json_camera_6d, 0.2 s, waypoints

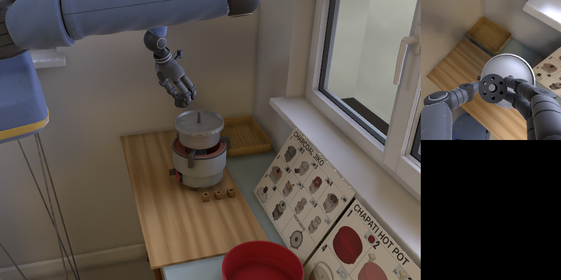R -108 -160 1725, 27 63 73, 76 33 -56, 44, tips 0 -33 176, 15 34 178, -15 34 178. Camera 1847, 1 -87 -50
{"arm": {"position": [-0.108, -0.160, 1.725], "rotation": [0.593, -0.703, 0.393, 0.760, 0.327, -0.561], "gripper": 0.044, "thumb": [0.000, -0.033, 0.176], "index": [0.015, 0.034, 0.178], "middle": [-0.015, 0.034, 0.178]}}

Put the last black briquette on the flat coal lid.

{"arm": {"position": [-0.061, -0.162, 1.713], "rotation": [0.645, -0.679, 0.350, 0.706, 0.354, -0.613], "gripper": 0.030, "thumb": [0.000, -0.007, 0.167], "index": [0.015, 0.014, 0.173], "middle": [-0.015, 0.012, 0.172]}}
